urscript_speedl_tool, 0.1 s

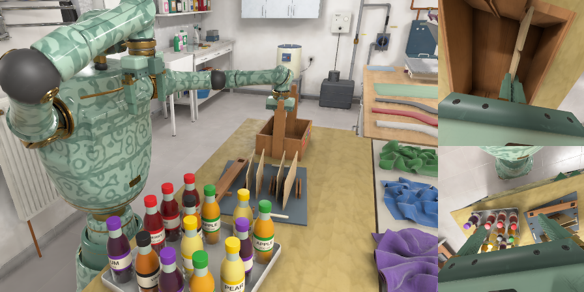R -185 233 772, 0 100 0, 42 0 91, 110. L 247 488 1251, 0 100 0, -92 1 39, 3. Base. Camera 1440, -1 42 91, 100 2 0

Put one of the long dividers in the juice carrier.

speedl(in_tool([0.000, 0.000, 0.000, 0.00, 0.00, 0.00]), a=5) # right
rq_move(0) # right
speedl(in_tool([0.000, 0.000, 0.000, 0.00, 0.00, 0.00]), a=5) # left
rq_move(217) # left
set_base([0.000, 0.000, 0.00])
